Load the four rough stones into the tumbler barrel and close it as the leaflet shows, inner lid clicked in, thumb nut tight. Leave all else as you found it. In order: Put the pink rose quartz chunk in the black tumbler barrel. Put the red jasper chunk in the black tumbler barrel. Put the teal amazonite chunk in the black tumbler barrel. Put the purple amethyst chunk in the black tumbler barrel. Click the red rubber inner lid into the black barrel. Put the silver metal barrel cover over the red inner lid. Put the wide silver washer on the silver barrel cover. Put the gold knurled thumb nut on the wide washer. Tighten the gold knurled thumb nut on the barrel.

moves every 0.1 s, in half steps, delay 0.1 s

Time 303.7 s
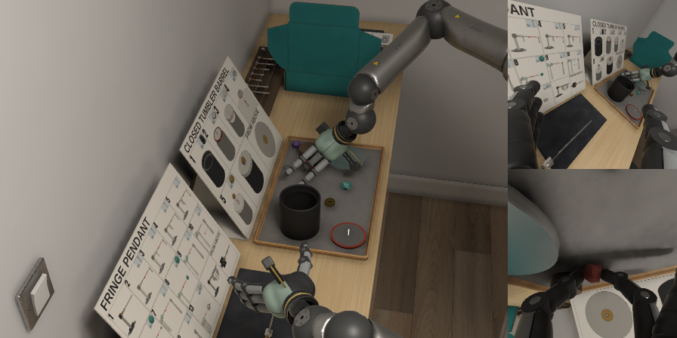C539 R530801627451582531442496419019t500480645i523602630m500517647r477602630e610713656 L500749478472537589586469540126t500576645i523426647m500426647r477426647e590747399

R499424484t500505498i500494505m500492497r500494505
R496406476t500505498i500494505m500491497r500494505e483436482
R495402466i500493505m500492497r500493505e474406467
R490414446t500507497i500493505m500490496r500493505e463394447
R488434426t500506498i500493504m500492497r500493504e451396424
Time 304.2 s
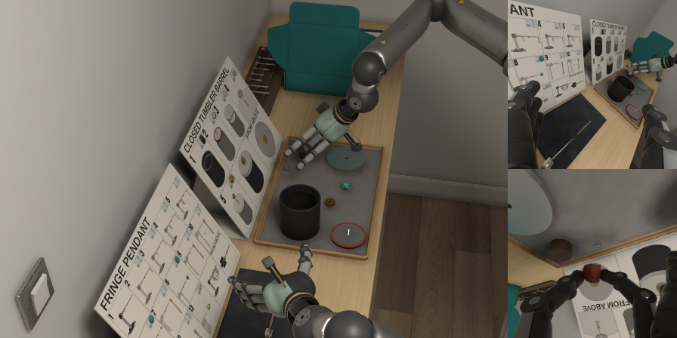C539 R529778618451581530442495419017t500481645i523591638m500516646r477591638e605693649 L500749478472537589586469540126t500576645i523426647m500426647r477426647e590748399

R484460408t500505498i500493504m500493497r500493504e441416408
R483482400i500493504r500493504e438440399
R482496398i500493503r500493503e439468400
R482498396e444476397
R484500396e451480392
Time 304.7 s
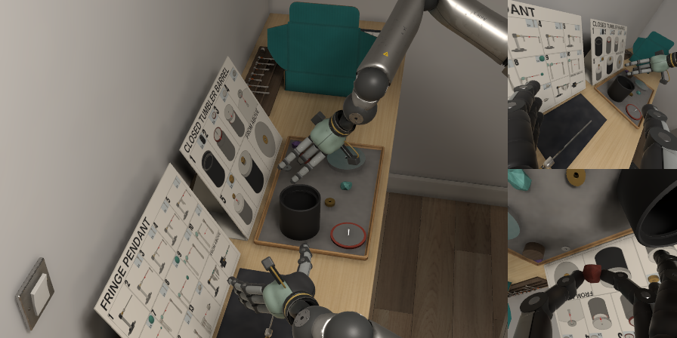C539 R523773592451582531441496419018t500481645i523580643m500516646r477580643e590677623 L500749478472537589586469540126t500576645i523426647m500426647r477426647e590747399

R484500396e458490396
R485502406e463508411
R487504420e474502418
R495514453e484500442
R501520483e491502467
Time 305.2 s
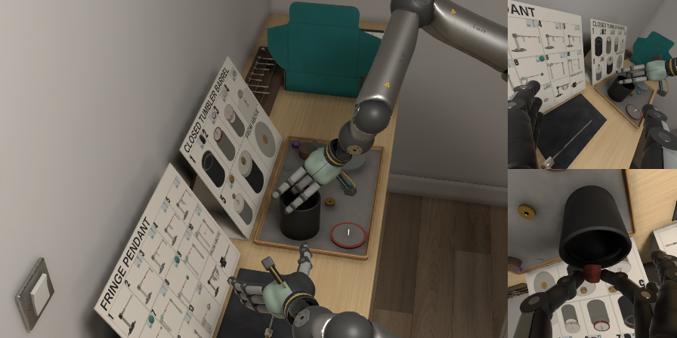C539 R519775569451582531441496419018t500481645i523580644m500516646r477580644e582676600 L500749478472537589586469540126t500576645i523426647m500426647r477426647e590748399

R503514501e496504489
hold
R503498501
hold
hold
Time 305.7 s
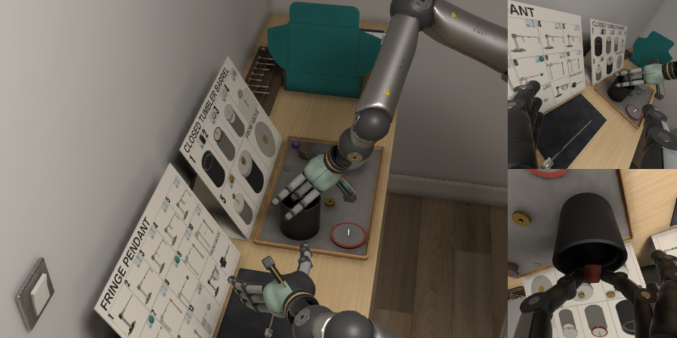C539 R519777569451582531442496419018t500481645i523580644m500516646r477580644e582676599 L500749478472537589586469540126t500576645i523426647m500426647r477426647e590748399

hold
hold
R501498504
hold
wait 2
R503512501t500502499m500496499
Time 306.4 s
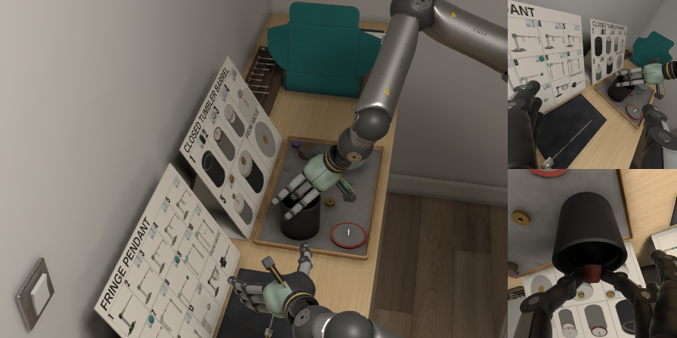C539 R518777569451582531442496419018t500481645i523580644m500516646r477580644e582676599 L500749478472537589586469540126t500576645i523426647m500426647r477426647e590748399

R501524502t500499500m500499500
R501518502m500501500
R503504501498502501500
R504486501496504499500t500499500m500501500
R506474504493508498500t500497500i500508496m500504500r500508496
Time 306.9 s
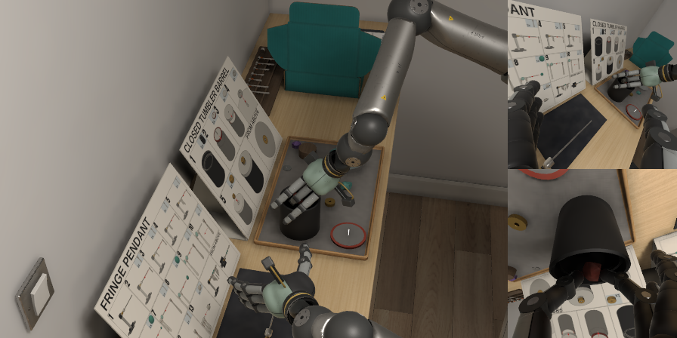C539 R518780569452582531441495420020t500479645i523580644m500517646r477580644e581678600 L500749478472537589586469540126t500576645i523426647m500426647r477426647e590748399

R517464518486520496500t500493500i500515492m500508500r500515492
R531462534479532494500t500492500i500514492m500509500r500514492
R547476552472542493500i500512492r500512492e528488571
R556490565470548491500i500509493r500509493e533498586
R562498570467550490500i500507494r500507494e542494585
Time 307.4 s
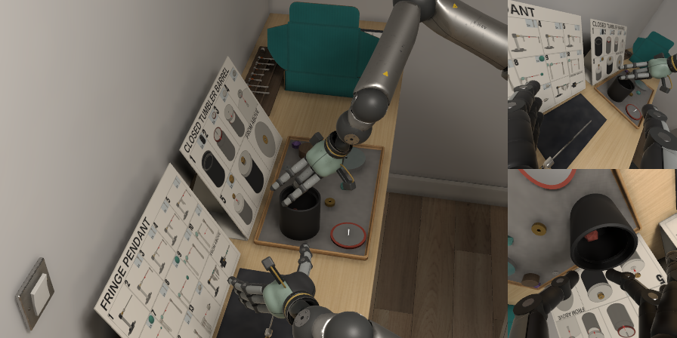C539 R524773576461588527424487436036t500472645i523595635m500526646r477595635e585674610 L500749478472537589586469540126t500576645i523426647m500426647r477426647e590748399

R562504570468550488500e549490581
R560512566470552487500e543506578
R555524564472554486500e538526576
R549538557476552485500i500501499r500501499
R548550553477552482500
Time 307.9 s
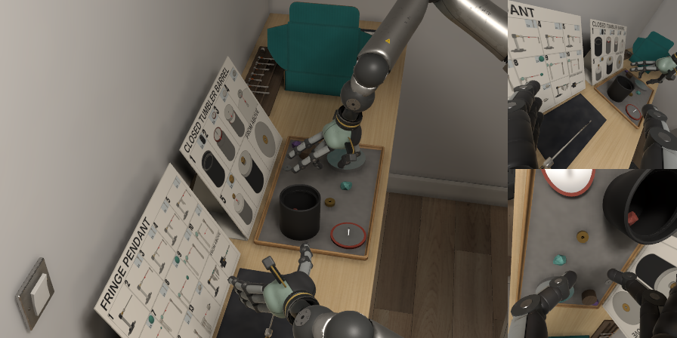C539 R540776593481597514403483483039t500471645i523602630m500527646r477602629e597675633 L500749478472537589586469540126t500576645i523426647m500426647r477426647e590748399

R543552547482550483500
R538550542484546484500
R527538531488532489500
R517522520492518494500
R510510509497510497500
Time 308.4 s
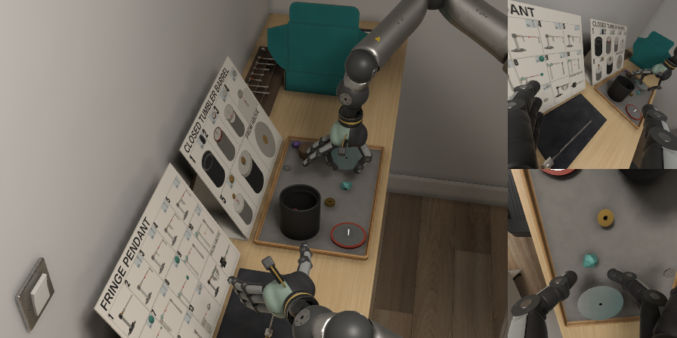C539 R551790605499600501404499528039t500471645i523602629m500527646r477602629e604688647 L500749478472537589586469540126t500576645i523426647m500426647r477426647e590748399

hold
hold
hold
R500506500
R500516500
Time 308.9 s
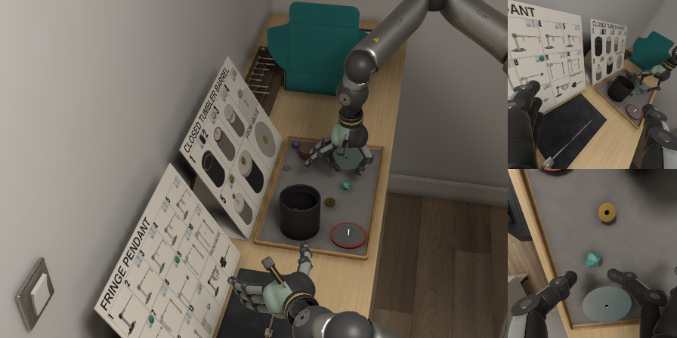C539 R552791605500600500405500531039t500471645i523602629m500527646r477602629e604689647 L500749478472537589586469540126t500576645i523426647m500426647r477426647e590748399

R500532500
R497542499
R500544500
R501538502
R503528501
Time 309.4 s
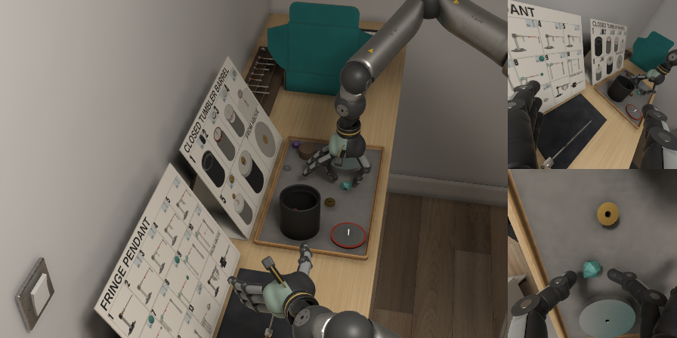C539 R551800605500600500405500531039t500471645i523602629m500527646r477602629e601695646 L500749478472537589586469540126t500576645i523426647m500426647r477426647e590748399

R504518501
hold
R503502501
Rm500500501
hold
Rt500501501m500499501
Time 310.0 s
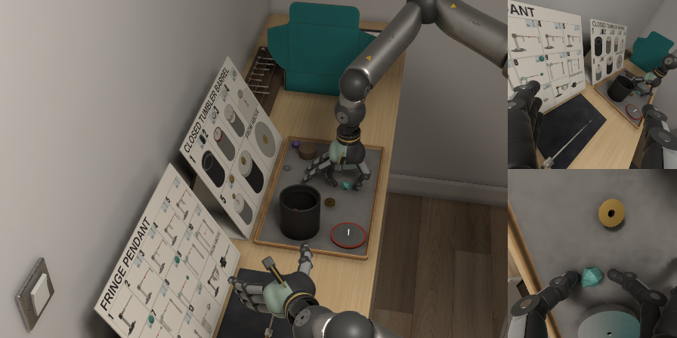C539 R551803605500600500405500531038t500471645i523602629m500527646r477602629e600697646 L500749478472537589586469540126t500576645i523426647m500426647r477426647e590748399

R503500501t500505500m500496500
Rt500508500m500493500
Rt500511500m500489500
Rt500502499m500497499
Rt500507498i500498502m500489497r500498502
R503498501t500512496i500496504m500482494r500496504
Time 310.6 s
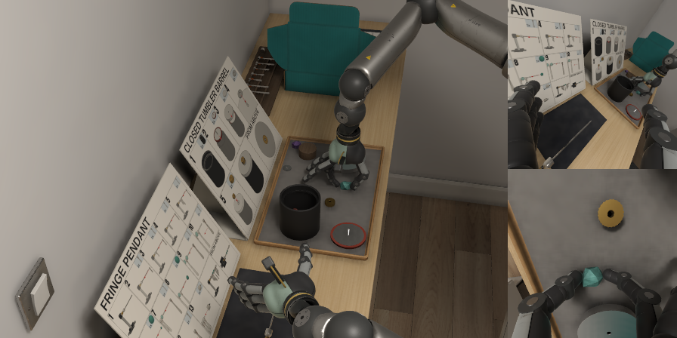C539 R551803605500600500405500531024t500478644i523602629m500520646r477602629e600697646 L500749478472537589586469540126t500576645i523426647m500426647r477426647e590748399

R503486501t500514496i500494505m500481493r500494505
R500468500t500511497i500494505m500486496r500494505
R492444490t500506499i500494505m500492498r500494505
R482426477t500505499i500493505m500494498r500494505
R464422455i500493505m500493498r500493505e473458458
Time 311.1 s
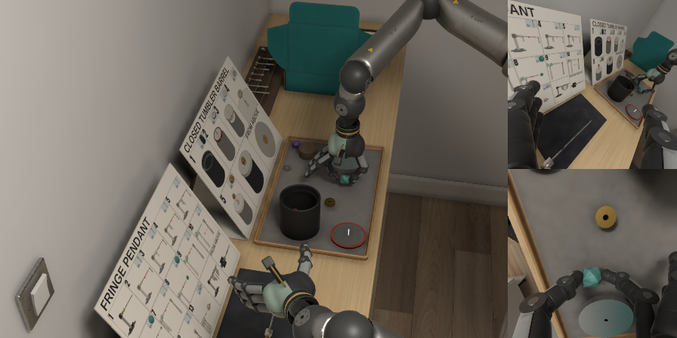C539 R549793603500600500405500531021t500480645i523594636m500519646r477594636e601691645 L500749478472537589586469540126t500576645i523426647m500426647r477426647e590748399

R448430440i500493504r500493504e458460438
R441432431t500505498i500493504r500496503e453466429
R438436430i500494504r500495503e453472425
R438448430i500494503e453478419
R435462427r500499500e452488409
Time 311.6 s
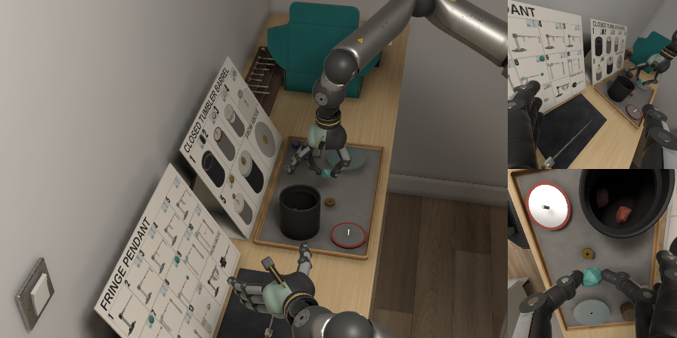C539 R532776585500600500405500531021t500480645i523584642m500519646r477585642e589682626 L500749478472537589586469540126t500576645i523426647m500426647r477426647e590747399

R438486428i500498501r500499500e451504407
R444508435i500499501r500498501e456518414
R458514451e466522431
R475510470i500498501m500491497r500496502e481516456
R490504489i500499500m500492498e491510480
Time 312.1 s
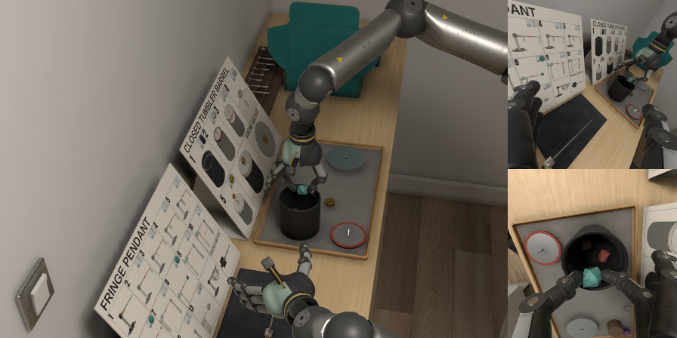C539 R519776570500600501405500531021t500480645i523581644m500519646r477583643e580685607 L500750478472537589586469540126t500576645i523426647m500426647r477426647e590748399

Re497504492
hold
Rr500499500
R503500501t500504499m500494498
R503514503t500501500m500498500
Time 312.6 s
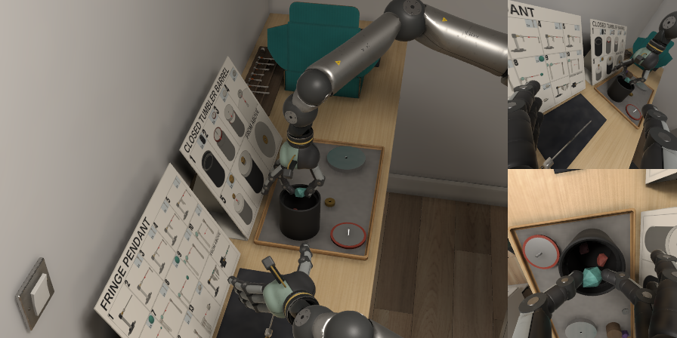C539 R518776569500600500405500531021t500480645i523580644m500519647r477580644e579685606 L500749478472537589586469540126t500576645i523426647m500426647r477426647e590748399

R504528505t500499500m500501500r500501500
R504522505
R503504503t500499500m500501500
R503486501500492500500t500498500i500503499m500502500r500503499
R503474503500480500500t500494500i500512493m500506500r500512493
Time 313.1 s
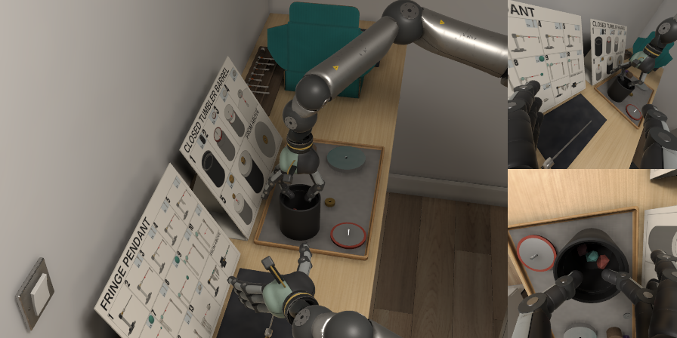C539 R518779570500600501404500528024t500478645i523581644m500520647r477582644e579687607 L500749478472537589586469540126t500576645i523426647m500426647r477426647e590748399

R505466515503460501500t500493500i500515491m500507500r500513492
R506466530504442501500i500513491m500505500r500511492e514460497
R505476545506428500500i500511492r500510492
R506490555508422497500i500508494r500509493
R506498561508420497500
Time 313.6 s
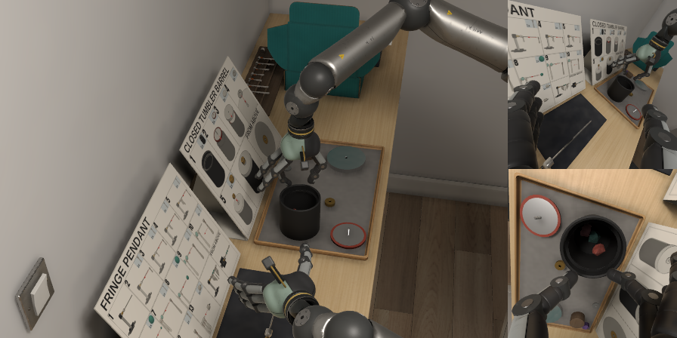C539 R519773578499600505403500474037t500472645i523600631m500527647r477599632e583678608 L500749478472537589586469540126t500576645i523426647m500426647r477426647e590748399

R507498563508418497500i500502498
R508498561508420499500
R508498561508420499500i500502498e515490526
R507498563509420495500e510504528
R507498563510420492500e507508527
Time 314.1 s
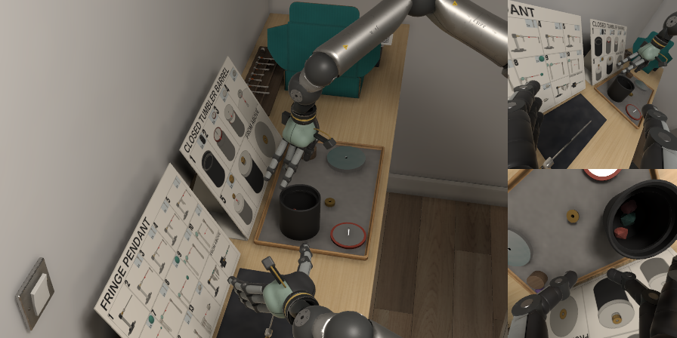C539 R520773595496599511448507415038t500471645i523601631m500527647r477602629e587674615 L500749478472537589586469540126t500576645i523426647m500426647r477426647e590748399

R506500561510420492500e507504521
R506500561512422492500e508502518
R506498561511420490500e508502518
R508500561511420490500e508508525
R508504561511420490500e509512527
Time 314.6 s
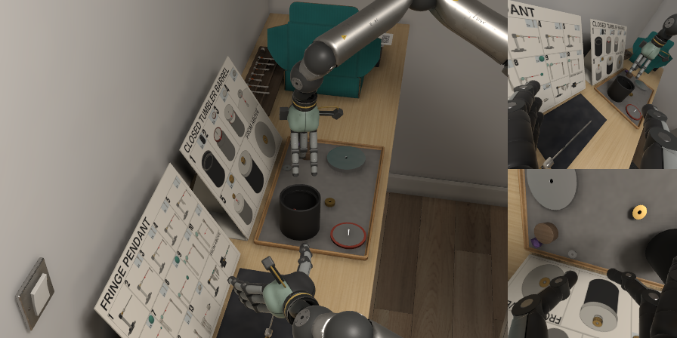C539 R521773612494598517520518404038t500471645i523601631m500527647r477602629e591675623 L500749478472537589586469540126t500576645i523426647m500426647r477426647e590747399

R507510559513420487500e508514523
R507512559512420485500e504520524
R507516557512420485500e505516521
R506522555514420485500e503520520
R505524553514422485500e501528523
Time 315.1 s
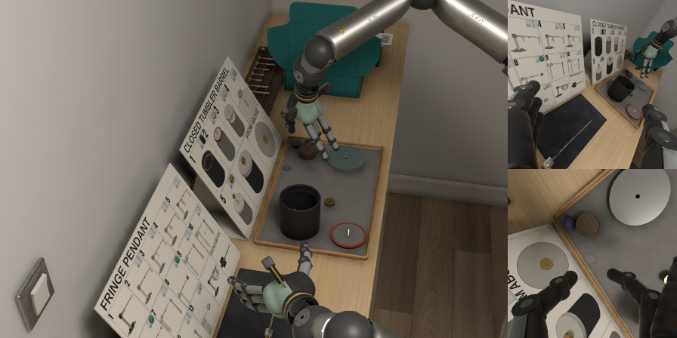C539 R522778627492597523582520446038t500471645i523601631m500527647r477602629e593679630 L500749478472537589586469540126t500576645i523426647m500426647r477426647e590748399

R505528553513422483500e501528521
R507530551515422482500e503528520
R506530549515422482500e503528520
R506530549515424482500e508528525
R506526549514430485500e509530527
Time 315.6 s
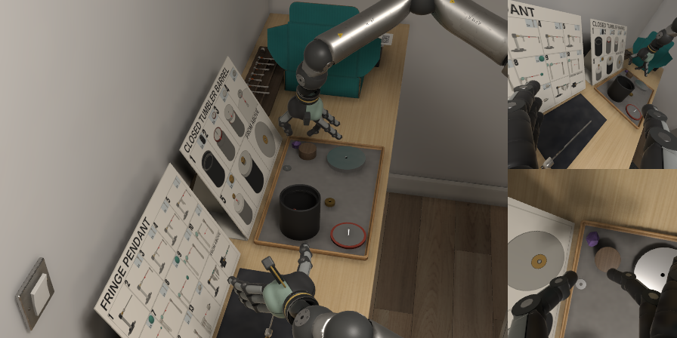C539 R523786641489595530598506517038t500471645i523601631m500527647r477602629e595686637 L500749478472537589586469540126t500576645i523426647m500426647r477426647e590748399

R507524544512438485500e513526525
R505518532509454489500e509526520
R505512520504470494500e505522515
R503504509501486497500e503512508
hold
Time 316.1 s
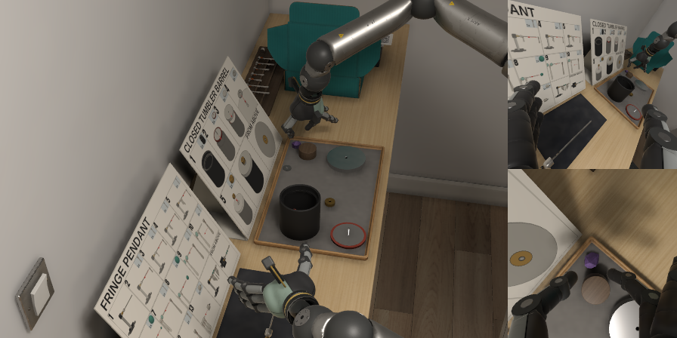C539 R524790648486594531585495552038t500471645i523601631m500527647r477602629e598691642 L500749478472537589586469540126t500576645i523426647m500426647r477426647e590748399

hold
hold
R503506503497500499500
R503514508495500497500
R501526515490500495500
R499536515487500492500
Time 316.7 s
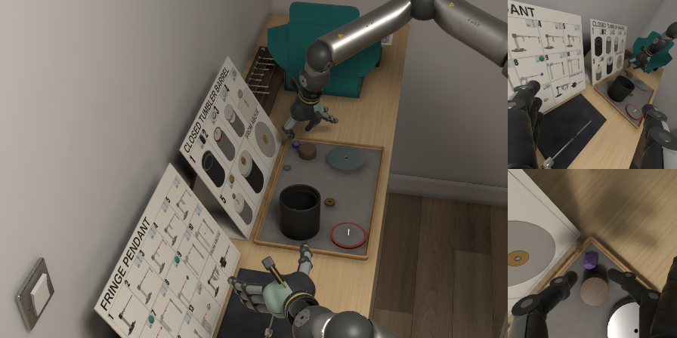C539 R524792649488595529585495552038t500471645i523601631m500527647r477602629e597693642 L500749478472537589586469540126t500576645i523426647m500426647r477426647e590748399

R499544511489500493500
R501542504
R503530501e494532502
R504520501e497528503
R504510501e496518499
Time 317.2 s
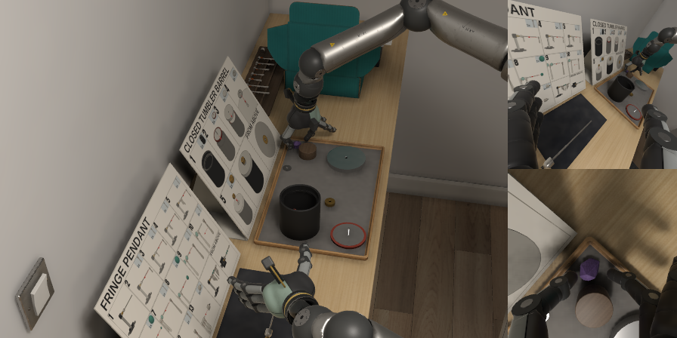C539 R523802651492597523585495552038t500471645i523601631m500527647r477602630e595700642 L500749478472537589586469540126t500576645i523426647m500426647r477426647e590748399

hold
hold
hold
R505502502t500502501i500502498m500496500
R505500502t500506501m500492500
Rt500509501m500490500
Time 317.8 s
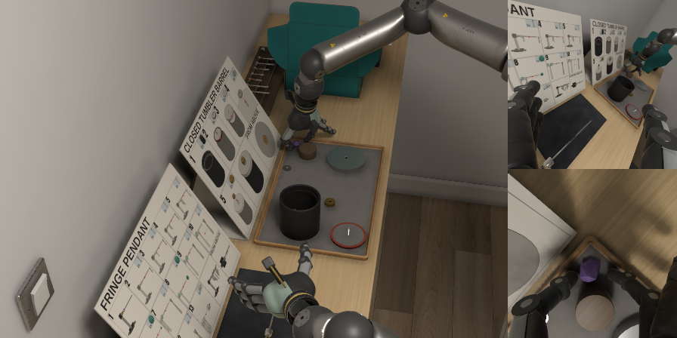C539 R523803651491597523585496552035t500472645i523601631m500525647r477602630e596701643 L500749478472537589586469540126t500576645i523426647m500426647r477426647e590748399

Rt500512500m500494500
R505502503t500507499m500494499
R505500503t500507499m500496500
R505490503t500505498i500502498m500494498
R505472503502498499500t500509496i500499501m500487495r500497502
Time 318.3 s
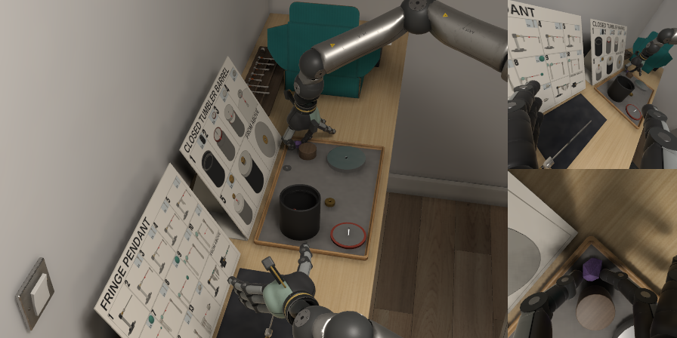C539 R523803651491597523585495552020t500480646i523600631m500517647r477602630e596701643 L500749478472537589586469540126t500576645i523426647m500426647r477426647e590748399

R503442501501494502500t500509496i500495504m500485494r500493506
R504416499501492504500t500505498i500493505m500491496
R504402492503490503500i500494505m500491497r500494505
R502400480503488503500i500493505r500494505
R500418451503488503500i500493504r500495504
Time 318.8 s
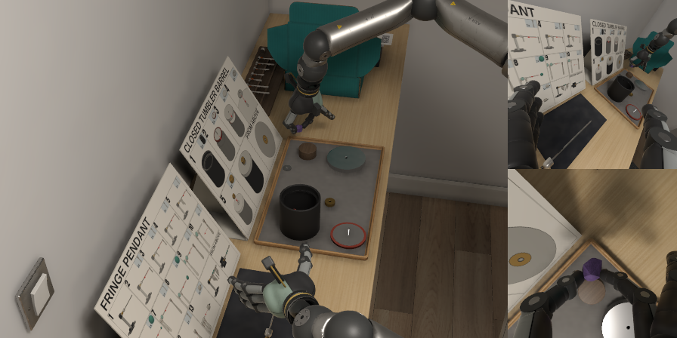C539 R523783650487596524581496558018t500481645i523593637m500516646r477595636e601689645 L500749478472537589586469540126t500576645i523426647m500426647r477426647e590748399

R500442424504488505500i500496503
R497468404506488504500i500496502r500498501
R496488396505488503500i500497502e469472453
R496498389503488503500i500499500e466468444
R497500391503488503500i500498501r500497502e466476444
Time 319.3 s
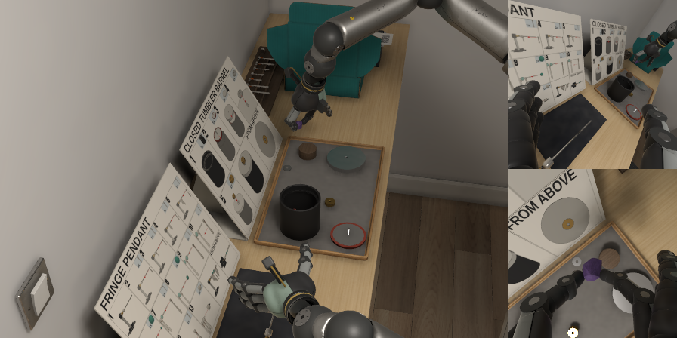C539 R522773626481594526574496567018t500481645i523586642m500516647r477590639e597680636 L500749478472537589586469540126t500576645i523426647m500426647r477426647e590748399

R499500391503488503500r500496503e462492445
R499498391504488505500i500497501e463494441
R497500393503488503500r500499500e465482427
R497500393503488503500i500498501r500503498e467480421
R497498393504490505500i500498501e467490422
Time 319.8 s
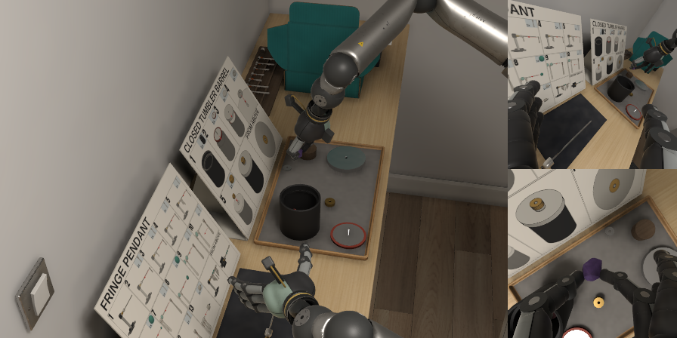C539 R520773597475593527566496575018t500481645i523582643m500516647r477586642e588676618 L500749478472537589586469540126t500576645i523426647m500426647r477426647e590748399

R498500395504490505500
R499502403503490503500
R498506414503490503500e479500427
R501514447501492502500e491492442
R502520482501494502500e494498470
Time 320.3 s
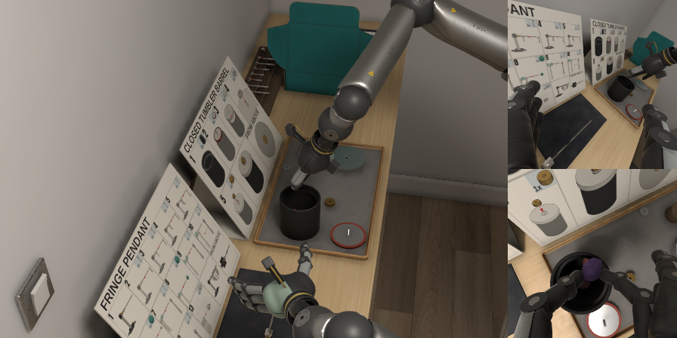C539 R519774571469591528559495580018t500481645i523581644m500516647r477589640e582675599 L500749478472537589586469540126t500576645i523426647m500426647r477426647e590748399

R503514501i500499500m500489496
R503506503m500490496
hold
hold
hold
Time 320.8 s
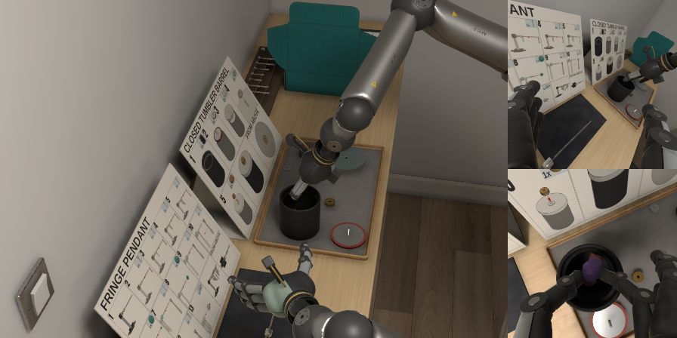C539 R519777570468591528558495581018t500480645i523580644m500516646r477589640e582675599 L500749479472537589586469540126t500576645i523426647m500426647r477426647e590748399

hold
R503510501t500502499m500495498
R500520500t500501500m500500501r500501500
R502516499500502500500t500499500m500501500
R502502499
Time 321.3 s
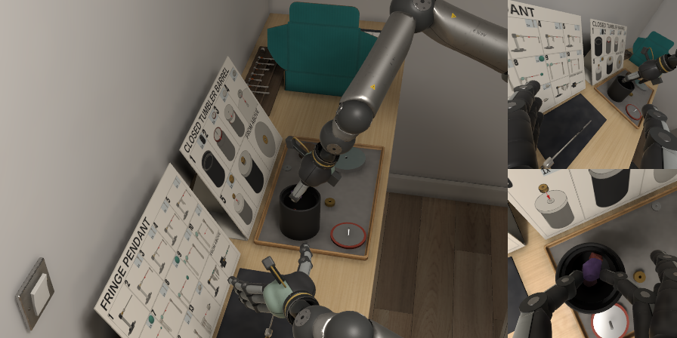C539 R518779570468591528558495581020t500480645i523580644m500517647r477589640e581677598 L500749478472537589586469540126t500576645i523426647m500426647r477426647e590748399

R503486501500498500500t500499500m500501499r500500501
R507474502500490500500t500497500i500506497m500504500r500504498
R530466496498478501500t500495500i500514492m500506500r500508494
R556466490498466501500t500496500i500516490r500506495
R581480483498454501500i500514490r500508494
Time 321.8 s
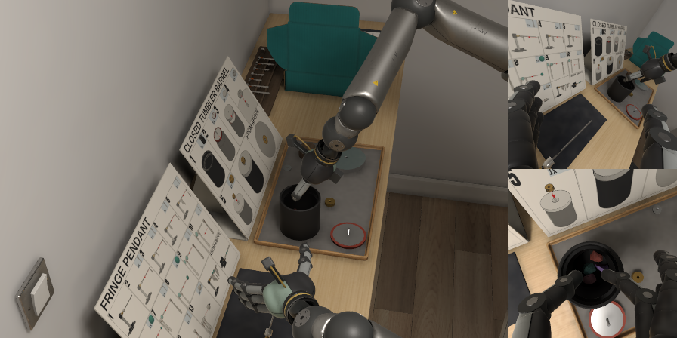C539 R522775569465591524549496587027t500476645i523589639m500521646r477594637e585671604 L500749478472537589586469540126t500576645i523426647m500426647r477426647e590748399

R595502476498446501500i500510493r500507494
R595530476499444503500i500507495r500506495
R586554479499444504500e507516540
R571568484499448504500i500501499r500502498e497532535
R553568488500456506500e489542529
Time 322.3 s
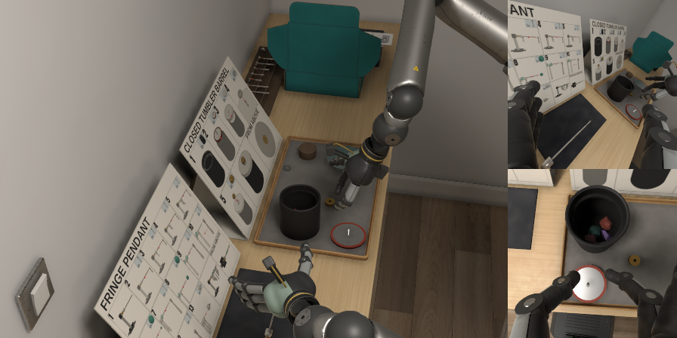C539 R543779562456590506506497600030t500475645i523602630m500523646r477601630e589670614 L500749478472537589586469540126t500576645i523426647m500426647r477426647e590748399

R535552492499470504500
R524532496499482503500
R512514498499490503500
hold
R503498501
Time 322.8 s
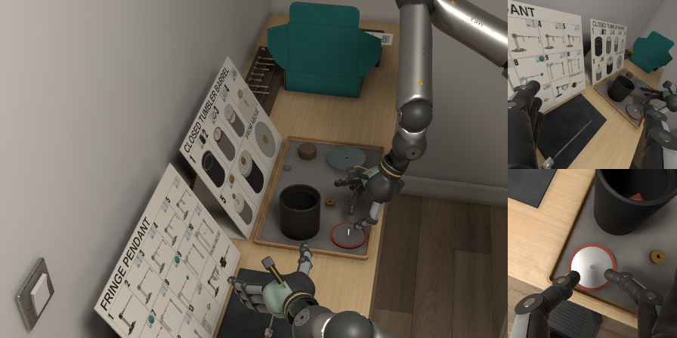C539 R552791560453588494480496598030t500475645i523602629m500523646r477602629e587678619 L500749478472537589586469540126t500576645i523426647m500426647r477426647e590748399

hold
R501500502t500502500m500499500
R498508501
R494516500t500504499i500499501m500494499r500499501
R490530501t500501500i500501500m500499500r500501500
R487540500
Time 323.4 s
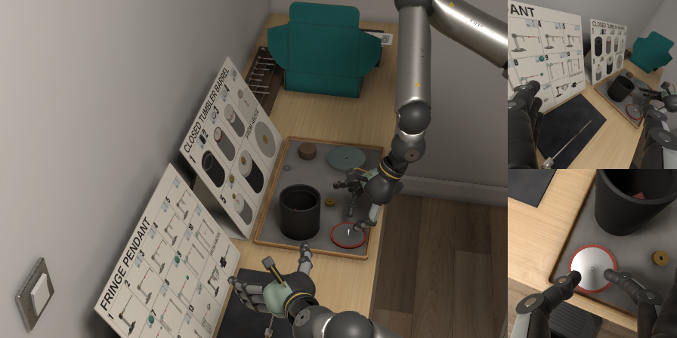C539 R550794560453588494480496598025t500477644i523602630m500520646r477602629e586681619 L500749478472537589586469540126t500576645i523426647m500426647r477426647e590748399

R492534501t500505499i500499501m500494498r500498502
R500524500t500501500i500499500m500499500r500499500
R503510501500500500500t500501500m500499500
R504502501t500505499i500499501m500493498r500499500
R503500501t500500501i500503497m500500501r500503497
